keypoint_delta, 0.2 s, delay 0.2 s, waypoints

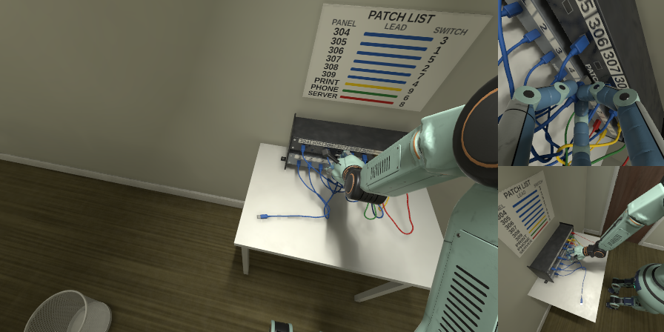R 317 582 473, 17 60 78, 91 -40 12, 5, tips 0 -13 146, 3 1 141, -12 7 146. Base. Camera 758, 0 79 62, 100 0 0

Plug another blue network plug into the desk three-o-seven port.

R503504522507494503498497501t499509495i505503503m509487492 B500500500
